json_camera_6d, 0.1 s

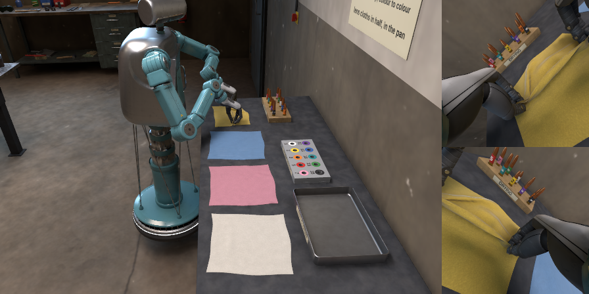R 65 -136 1798, 2 85 52, 100 -3 1, 0, tips 15 40 125, 22 53 126, 4 55 125. L 55 -234 1958, 9 84 53, -100 9 3, 0, tips 15 -29 124, 21 -43 123, 4 -43 123. Base. Camera 846, -3 -85 -52
{"right": {"position": [0.065, -0.136, 1.798], "rotation": [-0.025, -0.523, 0.852, 0.999, -0.034, 0.008], "gripper": 0.000, "thumb": [0.015, 0.040, 0.125], "index": [0.022, 0.053, 0.126], "middle": [0.004, 0.055, 0.125]}, "left": {"position": [0.055, -0.234, 1.958], "rotation": [0.027, 0.527, -0.849, -0.995, 0.092, 0.026], "gripper": 0.000, "thumb": [0.015, -0.029, 0.124], "index": [0.021, -0.043, 0.123], "middle": [0.004, -0.043, 0.123]}, "base": [0.000, 0.000, 0.000]}

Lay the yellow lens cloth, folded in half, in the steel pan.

{"right": {"position": [0.065, -0.145, 1.791], "rotation": [-0.025, -0.526, 0.850, 0.999, -0.041, 0.004], "gripper": 0.000, "thumb": [0.016, 0.053, 0.121], "index": [0.021, 0.043, 0.122], "middle": [0.004, 0.053, 0.124]}, "left": {"position": [0.055, -0.244, 1.952], "rotation": [0.026, 0.523, -0.852, -0.996, 0.085, 0.022], "gripper": 0.000, "thumb": [0.016, -0.037, 0.122], "index": [0.020, -0.040, 0.121], "middle": [0.004, -0.043, 0.123]}, "base": [0.000, 0.000, 0.000]}
